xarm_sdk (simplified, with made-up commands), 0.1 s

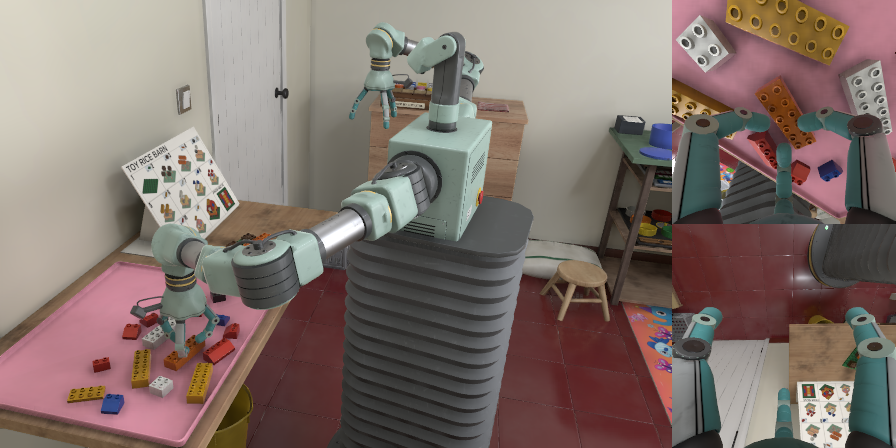R 327 -427 331, 0 0 -100, 35 94 0, 142, tips 0 -82 147, 71 41 147, -71 41 147. L 406 467 35, 0 0 -100, 100 -4 0, 35, tips 0 25 133, 22 -12 133, -22 -13 133. Base. Camera -251 1230 777, 36 -83 -42, -91 -41 3
right.set_servo_cartesian([327.3, -427.1, 331.5, -179.8, 0.1, 159.5])
right.set_gripper_position(850)
right.move_thumb(0.0, -81.8, 146.7)
right.move_index(70.7, 40.8, 146.7)
right.move_middle(-70.7, 40.8, 146.7)
left.set_servo_cartesian([406.1, 467.1, 34.5, -180.0, -0.3, 87.8])
left.set_gripper_position(207)
left.move_thumb(0.0, 25.2, 132.8)
left.move_index(22.0, -12.5, 132.8)
left.move_middle(-22.1, -12.6, 132.8)
base.move(0.0, 0.0, 0.0)

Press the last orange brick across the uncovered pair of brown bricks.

right.set_servo_cartesian([327.3, -427.0, 331.4, -179.7, 0.1, 159.5])
left.set_servo_cartesian([406.2, 467.5, 23.2, -180.0, -0.3, 87.8])
left.set_gripper_position(204)
left.move_thumb(0.0, 24.5, 132.7)
left.move_index(21.4, -12.0, 132.7)
left.move_middle(-21.4, -12.1, 132.7)
base.move(-0.1, 0.1, 0.0)
